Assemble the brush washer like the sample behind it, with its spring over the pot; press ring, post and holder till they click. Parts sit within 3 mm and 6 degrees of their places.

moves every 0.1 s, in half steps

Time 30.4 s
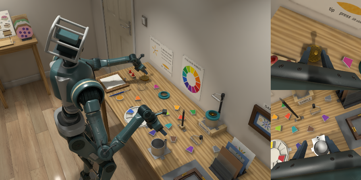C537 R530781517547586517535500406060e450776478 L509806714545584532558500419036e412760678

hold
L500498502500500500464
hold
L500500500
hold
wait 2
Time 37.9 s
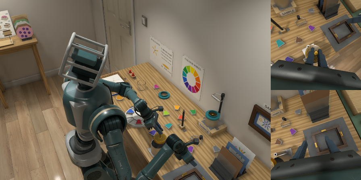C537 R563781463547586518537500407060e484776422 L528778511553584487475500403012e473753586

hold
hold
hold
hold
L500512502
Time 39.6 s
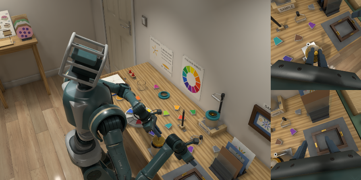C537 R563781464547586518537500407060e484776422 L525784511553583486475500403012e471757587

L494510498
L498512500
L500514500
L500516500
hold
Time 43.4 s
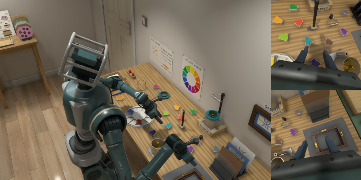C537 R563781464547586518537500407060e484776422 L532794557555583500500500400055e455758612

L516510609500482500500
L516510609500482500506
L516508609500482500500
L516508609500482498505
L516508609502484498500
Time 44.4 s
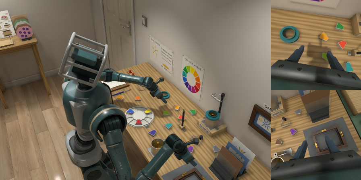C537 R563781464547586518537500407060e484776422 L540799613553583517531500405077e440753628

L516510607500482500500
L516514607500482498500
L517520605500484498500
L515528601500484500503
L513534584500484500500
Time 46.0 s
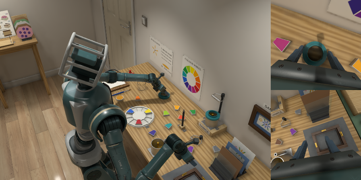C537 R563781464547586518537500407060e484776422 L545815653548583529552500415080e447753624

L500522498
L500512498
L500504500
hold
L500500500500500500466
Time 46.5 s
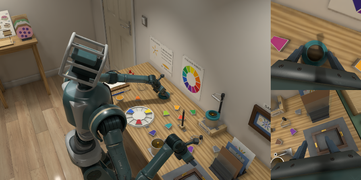C537 R563781464547586518537500407060e484776422 L545817652548583529552500415080e448754623

hold
hold
hold
hold
hold
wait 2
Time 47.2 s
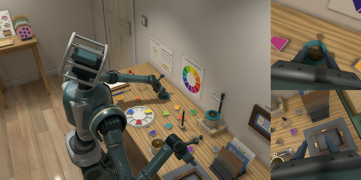C537 R563781464547586518537500407060e484776422 L545817652548583529552500415059e448754623

L500484500
L500466498500502500500
L498442492500508500500
L497428480500512502500
L493422456500514502500
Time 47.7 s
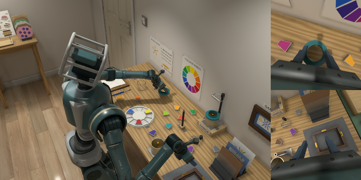C537 R563781464547586518537500407060e484776422 L545804649549583526547500412059e445750627

L490426432500516500500
L487440414500516500500
L485458403500516500500e486490514
L483476395500518500500
L484488391500518500500
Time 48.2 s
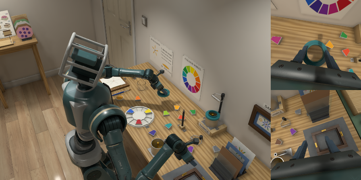C537 R563781464547586518537500407060e484776422 L541791624553583518532500405059e440747632

L484496389500516502500
L484502389500516502500
L484504389500516500500
L484504391500516500500
L484504391498518500500
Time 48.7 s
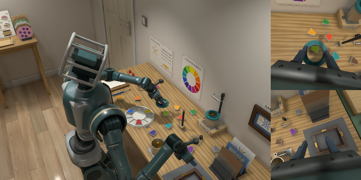C537 R563781464547586518537500407060e484776422 L537791594555583510518500402059e443751628

L482506391498518500500
L482506391500516500500
L484504389500516500500
L484504389500516500500
L484504391500518500500
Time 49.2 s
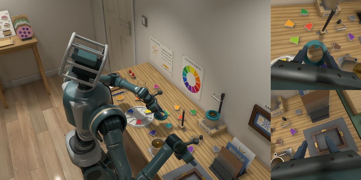C537 R563781464547586518537500407060e484776422 L532792564556583501502500400059e450756619

L484504391500518500500
L482506391500516502500
L482504391500516500500
L482504391500516500500
L484504391500518500500
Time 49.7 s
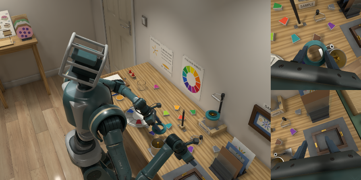C537 R563781464547586518537500407060e484776422 L528794534555583492486500401059e460760604

L484504393500516500500
L483504405498514500500
L487504422498512500500
L492502444500510500500
L495500462500506500500
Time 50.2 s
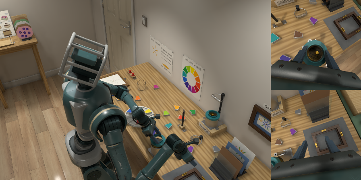C537 R563781464547586518537500407060e484776422 L524794513554583486475500403059e467762589

L497500482
hold
hold
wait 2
L502508500
L502516500
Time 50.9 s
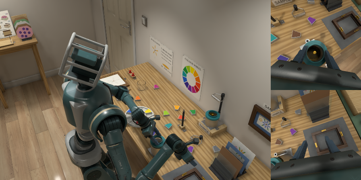C537 R563781464547586518537500407060e484776422 L524795511554583486475500403059e467762588

L500520500
L500520500
L500514500
hold
hold
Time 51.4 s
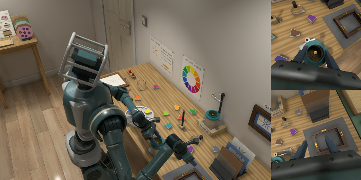C537 R563781464547586518537500407060e484776422 L524799511554583486475500403059e466763588

hold
L500508500
L500518500
L500526500
L500534500
hold
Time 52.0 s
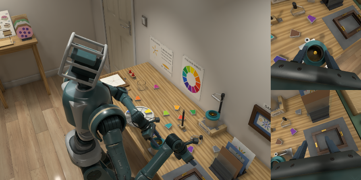C537 R562781464547586518537499407060e484776423 L524799511556582485475500403060e465764588

L500534502
hold
hold
L500540500
L500544500
L500546502
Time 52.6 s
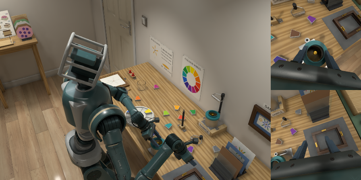C537 R562781464547586518537499407060e484776423 L524799511557581485474500403059e465764588

hold
L500544500
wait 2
L500526500
L500512500
L500504500
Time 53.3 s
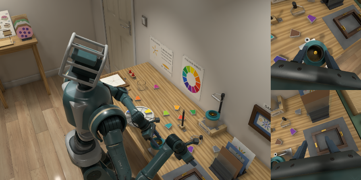C537 R563781463547586518537500407060e484777422 L524800511555582485474500403059e465764588

L500500500502500504500
L500498500
hold
hold
L500498500502500500513
hold
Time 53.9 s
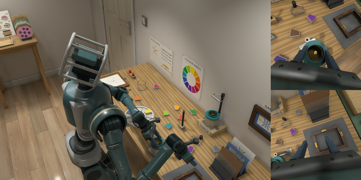C537 R563781464547586518537500407060e484776422 L524800511554583485474500403064e466763588

hold
hold
hold
hold
R497502516500498500500 L500486500
R497502534500496500497 L498468502
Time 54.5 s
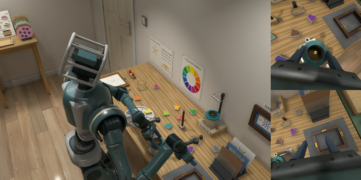C537 R563781465547586518537500407060e485776423 L524798511554583486474500403072e466763588

R496504558500494500500e522486497 L491452520500498500500
R493506576500492500500e532482497 L483446543500494502500
R491506592500490500500 L472458573500490502500
R491506604502490500495e551500534 L463476595500486504503
R490506610502488500500e557490532 L461486605500484504500e457494583
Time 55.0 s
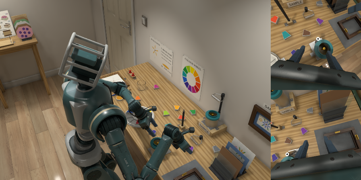C537 R561783487545586522544499410052e494774426 L519787526554584489481500402074e463760599

R490508610500488500500e559488538 L461490605500484502503
R490508608500488500500e558490548 L461492605500486502500
R488508608502488502495e552496560 L459494605500486504500
R490508610502488502500e550494566 L459492605502484504500
R490508610502488500500e546494570 L459492605502484504503
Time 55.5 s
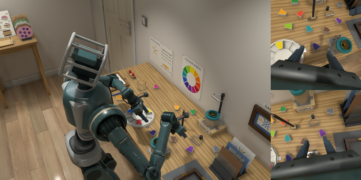C537 R558785516542587526554500416047e510772441 L507784554553585497495500400077e447757621

R492508608500488500500e544492571 L459492605500484504500
R494510608500488500497e540490575 L461492601500486504500
R500512608502488500500e527494581 L465492591502486502500
R509516604502488500500 L469492577502488502500
R517520589500490500500 L478494555500492502500
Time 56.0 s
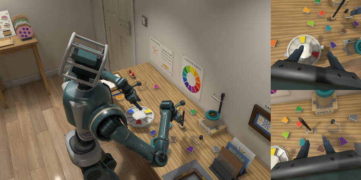C537 R558788546539587531563500422044e518770462 L497782580550586504508500400080e425751636

R522520571500492500500 L485498536500494502500
R522518547502494500500 L493500518
R519514527502496500500
R512508510
R504502504
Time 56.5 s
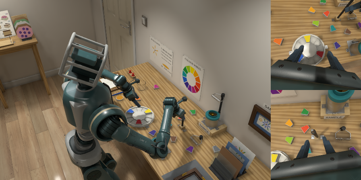C537 R562792558537587533566500425044e520769472 L495781585550587506511500401080e420749638

hold
hold
hold
R508506504
R514510510
R519510517e510488512
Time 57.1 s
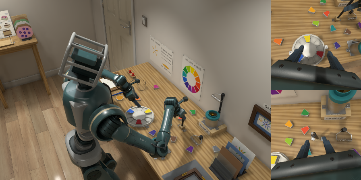C537 R564793559537587533566500425044e520769473 L495781585550587506511500401080e421749638

R523510519500500500492e518478511
R524506515
R516504511
R506500506
R502500502
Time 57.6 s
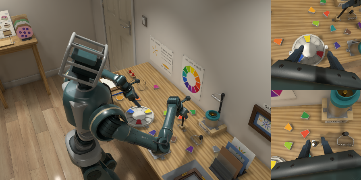C537 R569794563537587533566500425036e523765476 L495781585550587506511500401080e421749638

hold
R500500500500500500464
hold
hold
hold
hold
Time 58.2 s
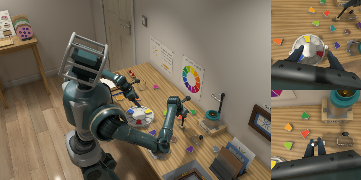C537 R569794563537587533566500425013e523765476 L495781585550587506511500401080e421749638

hold
hold
hold
R500486500
R500470500
R500448500
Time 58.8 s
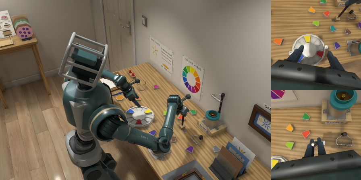C537 R568790563537587533566500425012e523764476 L495781585550587506511500401080e421749638

R496434496500502500500
R483424483500506500500
R465424469500508500500e517476479
R448442452500508500500e518478455
R432466440500506500500e516478436
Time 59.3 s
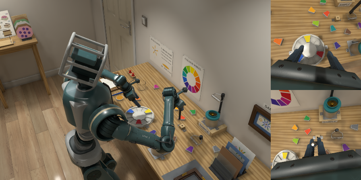C537 R560772555540586531562500422012e528758472 L495781585550587506511500401080e420749638

R426488434500506500500e510480426
R424500431500508502500e504484428
R424508431500508502500e498486432
R426512434500506502500e494490436
R434512442500506502500e492494448
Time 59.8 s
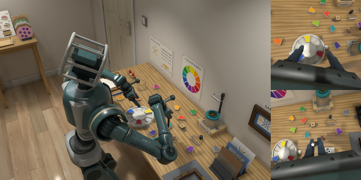C537 R540772536542586529557500418012e528754453 L495781585549587506511500401080e420749638

R446512452498506502500e495490460
R461508465e499484470
R475506477500502500500e501486478
R488502490
hold
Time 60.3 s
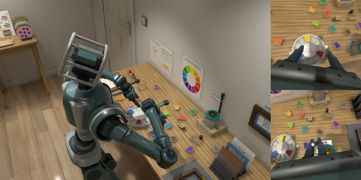C537 R533773530543586528555500416012e528751446 L495781585549587506511500401080e421749638

R500500500
hold
hold
R504502490
R509502476
R513502462
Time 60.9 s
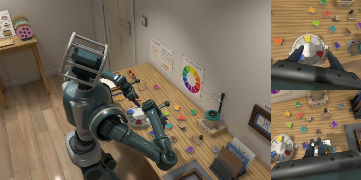C537 R534773526543586528555500416012e527750442 L495781585550587506511500401080e421749638

R515504456
R513506464
R509506476
R502508488
R502510496
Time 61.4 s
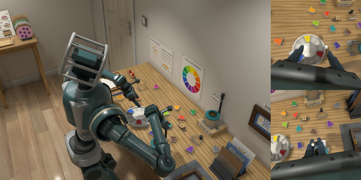C537 R537775519543586528555500416012e523747432 L495781585550587506511500401080e421749638

R500514500
R500514500
R500508500
R500504500
hold
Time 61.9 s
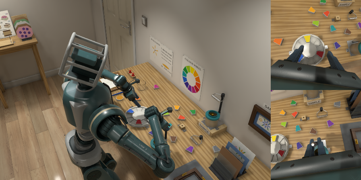C537 R537778519543586528555500416012e523748431 L495781585550587506511500401080e421749638

hold
hold
R500508500
R500518500
R500524500
R500524500
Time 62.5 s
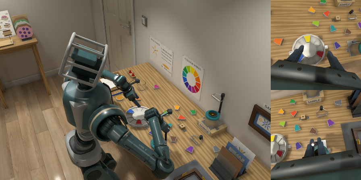C537 R537781519543586528555500416012e522749431 L495781585550587506511500401080e421749638

R498524500
R500532500
R500534500498500504500
hold
hold
hold
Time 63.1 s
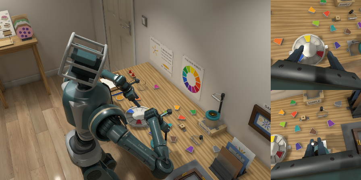C537 R537781520545585528555499416012e522749431 L495781585550587506511500401080e420749638

R496520498
R496510498
R496502498
R496498498
hold
hold
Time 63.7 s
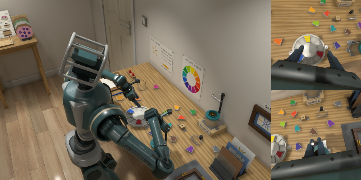C537 R537781520544585528554500416012e522750431 L495781585549587506511500401080e421749638

hold
hold
R500500500500500500500
hold
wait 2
R500500500500500500520
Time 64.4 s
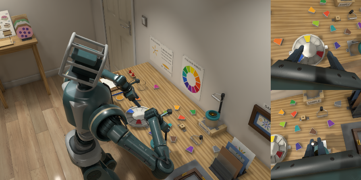C537 R537781520544585528554500416012e522750431 L495781585550587506511500401080e421749638

hold
hold
hold
hold
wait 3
R504488504498500504500
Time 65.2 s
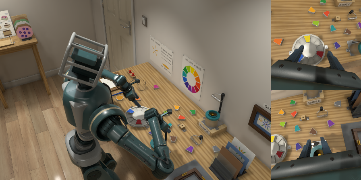C537 R537781520544585528554500416032e522750431 L495781585550587506511500401080e421749638

R514474508
R527458517
R541450523
R563456530
R583472531500502498503
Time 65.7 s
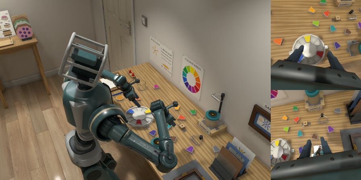C537 R547771525543586528555500416032e527747438 L495781585550587506511500401080e421749638

R595494529502504498500
R597512527502504498500
R597524525500504496500
R597530525500504496500
R589544523502504496500
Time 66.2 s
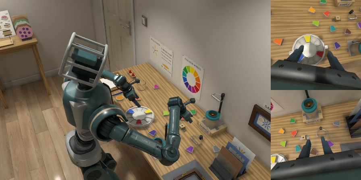C537 R572774533544586527552500414035e530747447 L495781585550587506511500401080e421749638

R581560521502504496503
R571574516
R560584514502504496500
R548592512
R540592509500504496500
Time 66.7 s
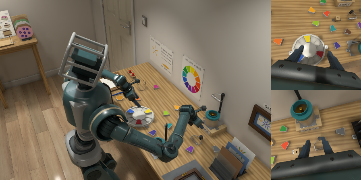C537 R590794537547584526549500413038e530753456 L495781585550587506511500401080e421749638

R530586507
R522574505502502498500
R514552502
R506534500500502498500
R502516500
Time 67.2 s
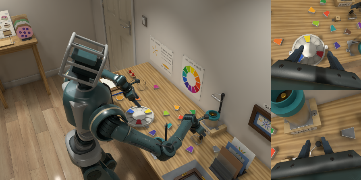C537 R596811539549584526547500412038e527758462 L495781585550587506511500401080e421749638

R500506500
hold
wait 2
R500514496
R502526494
R502530496
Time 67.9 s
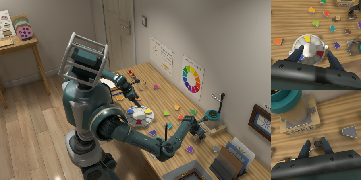C537 R596814538549583525546500411038e527759462 L495781585550587506511500401080e421749638

R500524498
R500514500
hold
hold
R500500500500500500471
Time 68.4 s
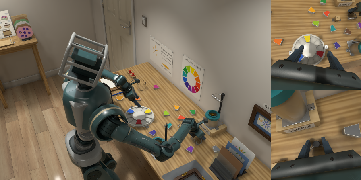C537 R596818538549583525546500411038e526761463 L495781585550587506511500401080e421749638

hold
hold
hold
hold
hold
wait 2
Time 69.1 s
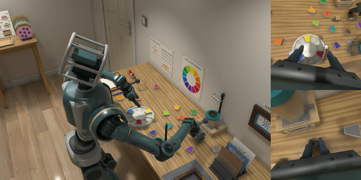C537 R596818538549583525546500411021e526761463 L495781585550587506511500401080e421749638

R500484500
R500464500
R500438500500500502500
R500418500
R500402500498500502500
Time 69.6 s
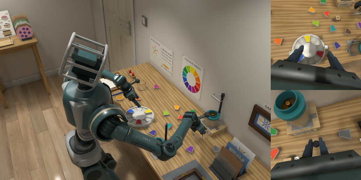C537 R596802538548584525546500411021e528756461 L495781585550587506511500401080e421749638

R498394498
R494390498498502504500
R486392496
R468396491
R448406484500500502500
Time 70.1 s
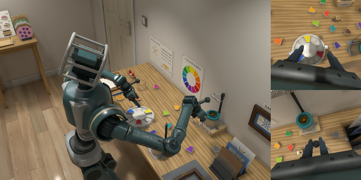C537 R591773536547585524546500411021e533746458 L495781585550587506511500401080e421749638

R431422478498500504500
R415442473
R403458469500500504500
R397472467500502504500
R393484466498502504500
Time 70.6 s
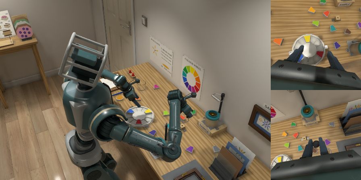C537 R567760528546586523545500411021e532743448 L495781585550587506511500401080e421749638

R393492468498500504500
R405498471498500504500
R419504475e495494478
R441504482500500504500e497486480
R460504489e499482484
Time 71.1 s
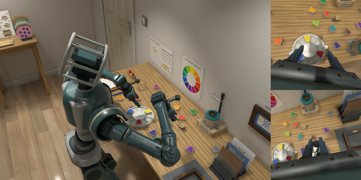C537 R545759521544587522545500411021e530741441 L495781585550587506511500401080e421749638

R480504495e500486490
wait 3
R500500500
hold
hold
R492502500
